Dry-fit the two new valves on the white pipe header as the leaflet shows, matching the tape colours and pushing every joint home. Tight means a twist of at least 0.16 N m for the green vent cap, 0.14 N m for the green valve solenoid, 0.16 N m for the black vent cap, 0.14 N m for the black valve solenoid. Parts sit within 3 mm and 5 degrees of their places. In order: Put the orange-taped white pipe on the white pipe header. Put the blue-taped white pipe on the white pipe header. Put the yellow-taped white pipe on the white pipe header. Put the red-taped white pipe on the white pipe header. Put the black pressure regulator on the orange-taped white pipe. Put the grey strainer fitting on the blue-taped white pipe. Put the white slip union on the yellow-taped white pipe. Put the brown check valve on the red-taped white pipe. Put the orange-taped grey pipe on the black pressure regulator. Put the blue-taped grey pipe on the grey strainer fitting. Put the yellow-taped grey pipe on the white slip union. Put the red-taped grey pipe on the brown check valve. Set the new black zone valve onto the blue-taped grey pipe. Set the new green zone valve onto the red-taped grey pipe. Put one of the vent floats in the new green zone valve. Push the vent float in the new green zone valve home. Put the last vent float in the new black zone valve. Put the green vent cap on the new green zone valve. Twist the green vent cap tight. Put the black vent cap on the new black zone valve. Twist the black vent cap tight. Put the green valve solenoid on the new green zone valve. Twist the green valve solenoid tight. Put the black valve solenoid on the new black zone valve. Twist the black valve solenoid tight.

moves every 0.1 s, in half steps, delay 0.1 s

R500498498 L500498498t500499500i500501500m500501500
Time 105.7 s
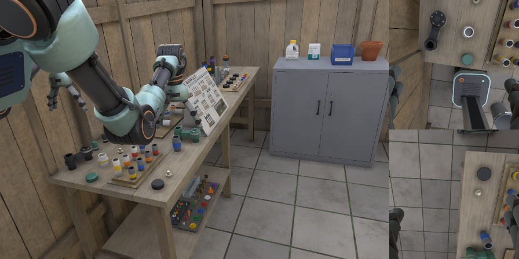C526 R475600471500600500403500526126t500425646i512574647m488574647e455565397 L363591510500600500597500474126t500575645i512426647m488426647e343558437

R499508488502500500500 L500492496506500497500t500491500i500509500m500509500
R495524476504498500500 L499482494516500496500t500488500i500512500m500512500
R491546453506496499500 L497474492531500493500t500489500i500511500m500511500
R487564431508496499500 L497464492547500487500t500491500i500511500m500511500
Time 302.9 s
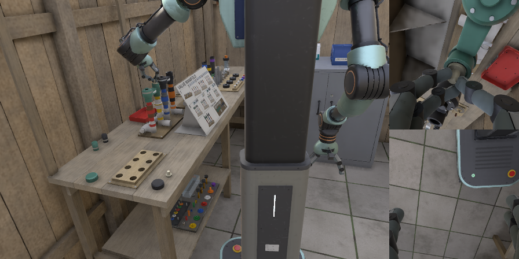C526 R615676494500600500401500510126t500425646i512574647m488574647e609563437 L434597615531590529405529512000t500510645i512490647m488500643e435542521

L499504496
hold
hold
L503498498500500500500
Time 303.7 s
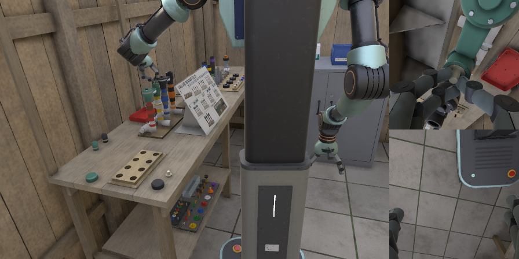C526 R615676494500600500401500510126t500425646i512574647m488574647e609563437 L433598614531591528405529512000t500511645i512489647m488501643e435542521

L502494499t500503500i500498500m500497500
L503494498t500504499i500497499m500496500
Lt500508500i500492500m500487502
Lt500512500i500488500m500481503
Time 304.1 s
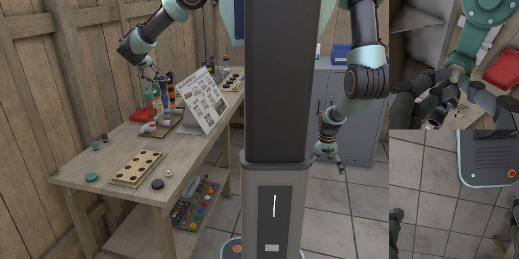C526 R615676494500600500401500510126t500425646i512574647m488574647e609563437 L433597614531591528405529512005t500514645i512487646m488497643e435542521

Lt500509500i500490500m500482502
Lt500508501i500494500m500488502
Lt500507501m500493501
Lt500507501
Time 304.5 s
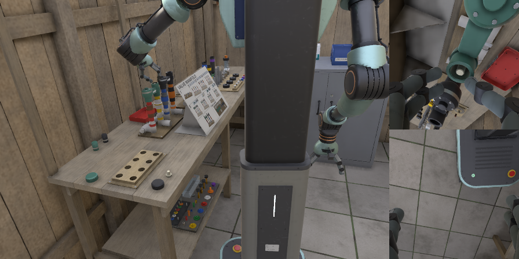C526 R615676494500600500401500510126t500425646i512574647m488574647e609563437 L434597614531591528405529512028t500522645i512476647m488479646e435542521

L499492498
L502480499t500504501
L512476496504500499500t500499500
L529486488514498499500t500497500
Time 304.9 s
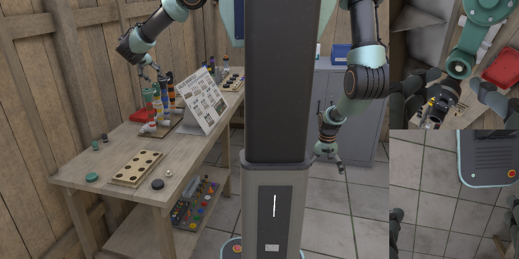C526 R615676494500600500401500510126t500425646i512574647m488574647e609563437 L433595614531591529405529512035t500528646i512476647m488477647e434541520

L534500485514498499500
L520510487509500498500
L508514497
L503514500
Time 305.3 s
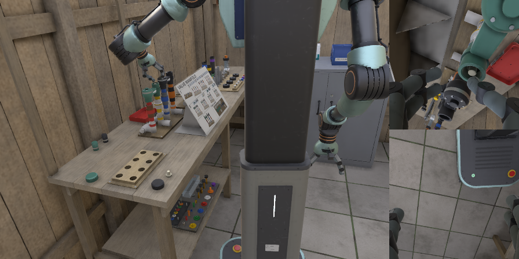C526 R615676494500600500400500510126t500425646i512574647m488574647e609563437 L438596612532588536405529513032t500525645i512476647m488476647e430539513

L501514502
L502512499
L503508498
hold
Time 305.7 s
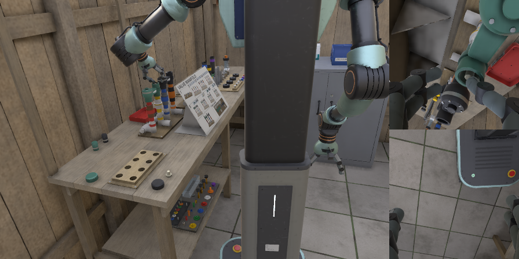C526 R615676494500600500401500510126t500425646i512574647m488574647e609563437 L438598613532588536405529514031t500524645i512476647m488476647e432541513

L503500498
L503490498t500502501
L503478498t500502501
L502464499
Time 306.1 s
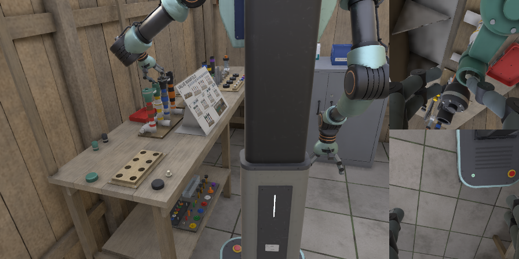C526 R615676494500600500401500510126t500425646i512574647m488574647e609563437 L438597612532588536405529514032t500525645i512476647m488476647e431541513

L503466498
Lt500499500
L503494498
hold
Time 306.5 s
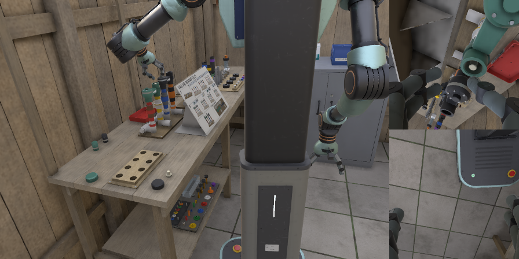C526 R615676494500600500401500510126t500425646i512574647m488574647e609563437 L438592612532588536405529514032t500525646i512476647m488476647e429538513

hold
hold
L505480496
L511462492
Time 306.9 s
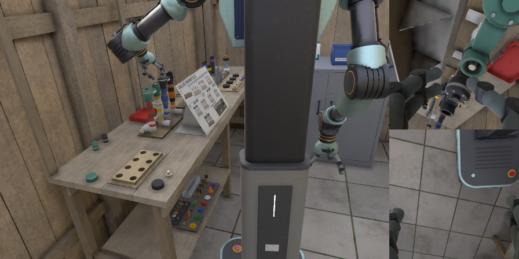C526 R615676494500600500401500510126t500425646i512574647m488574647e609563437 L438592612532588536405529513032t500525646i512476647m488476647e429538513

L536454478501504502500
L564458462500506500500
L587480449
L598504444500502500500
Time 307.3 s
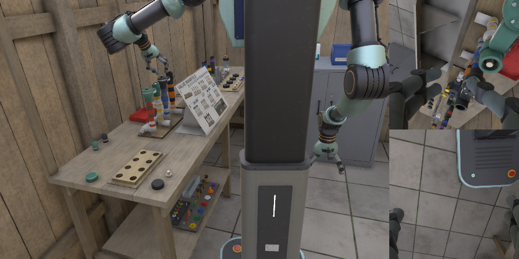C526 R615676494500600500401500510126t500425646i512574647m488574647e609563437 L447584607532588535405528516032t500525646i512476647m488476647e424529508

L601518441500500500500
L597522442500496500500
L593526440497492500500
L590532437498490501500
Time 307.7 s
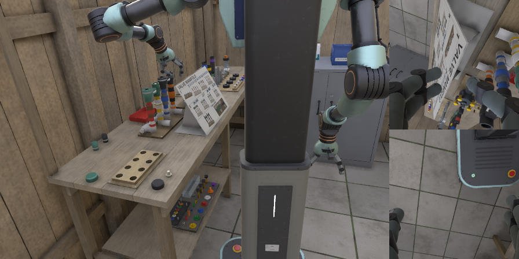C526 R615676494500600500401500510126t500425646i512574647m488574647e609563437 L467589594531588536405528514032t500525646i512476647m488476647e419518503

L582540433500486500500
L573548427500480500500
L553558425498474501500
L535568424498470501500
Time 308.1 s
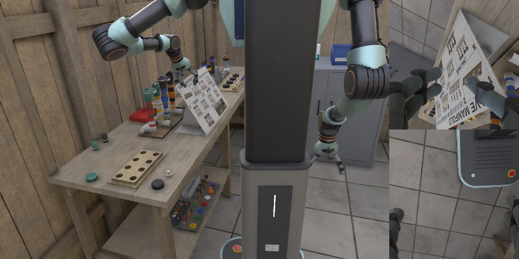C526 R615676494500600500401500510126t500425646i512574647m488574647e609563437 L483598580526588539404528502032t500525646i512476647m488476647e423531494

L515576424500464503500
L501578424500460503500
L490574420498454501500
L483570415497448502500
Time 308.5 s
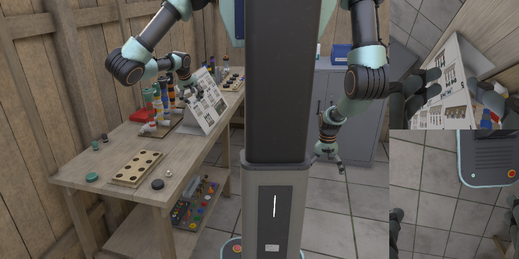C526 R615676494500600500401500510126t500425646i512574647m488574647e609563437 L484614564514589544407527476032t500525646i512476647m488476647e438548472

L477560412498442504500
L473558408498436504500
L472552406498432501500
L471546409498430501500
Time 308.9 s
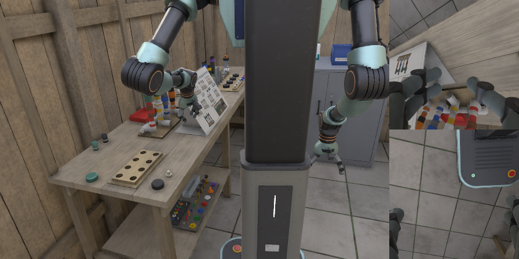C526 R615676494500600500401500510126t500425646i512574647m488574647e609563437 L478628545493590544426525438032t500525646i512476647m488476647e455550450

L467542407497424502500
L466540405496420501500
L466538408496418501500
L463536408497416500500
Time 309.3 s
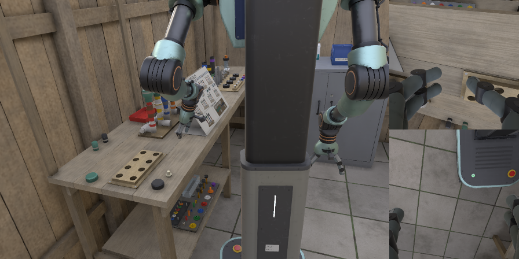C526 R615676494500600500401500510126t500425646i512574647m488574647e609563437 L470637524471590531470523407032t500525646i512476647m488476647e471548438

L464536409497418500500
L463536408497420500500
L463538408496420498500
L463534415498428497500
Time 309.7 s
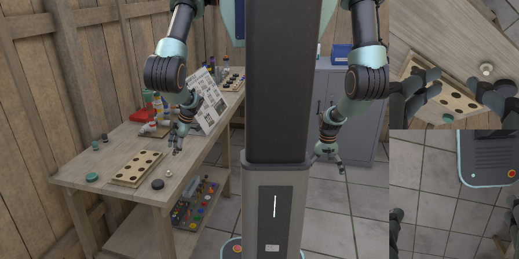C526 R615676494500600500401500510126t500425646i512574647m488574647e609563437 L462644504459591508527521406032t500525646i512476647m488476647e473547435

L471528432499446498500
L482518456498466501500
L493510480498482501500
L499502496500494500500
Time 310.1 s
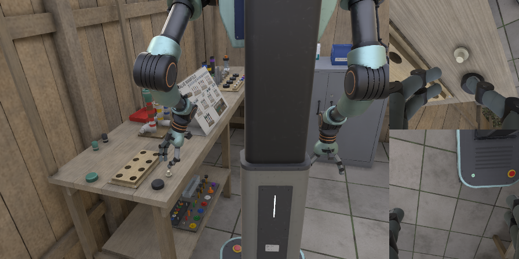C526 R615676494500600500401500510126t500425646i512574647m488574647e609563437 L456650491460591493559520421032t500525646i512476647m488476647e468545436

hold
hold
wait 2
L500500503
L499500506
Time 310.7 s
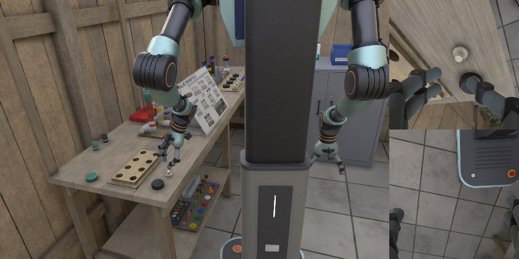C526 R615676494500600500401500510126t500425646i512574647m488574647e609563437 L456650491460591493559520422032t500525646i512476647m488476647e467545437

hold
L501500502
hold
hold
L501522502t500494500i500505500m500505500
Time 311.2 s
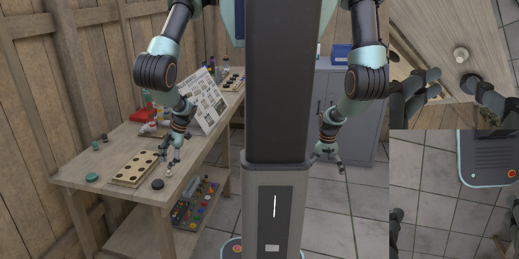C526 R615676494500600500401500510126t500425646i512574647m488574647e609563437 L456650491460591493559520422032t500525646i512476647m488476647e467545437

L502544499
L502546499i500505500m500505500
L501536502t500494500i500505500m500505500
L501524502t500494500i500505500m500505500
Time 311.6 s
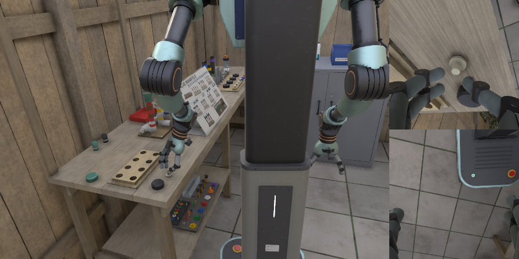C526 R615676494500600500401500510126t500425646i512574647m488574647e609563437 L456658491460591492559520422021t500519646i512481647m488481647e470549439

L501514502i500505500m500505500
L500504500t500494500i500505500m500505500
Lt500494500i500505500m500505500
Lt500494500i500505500m500505500
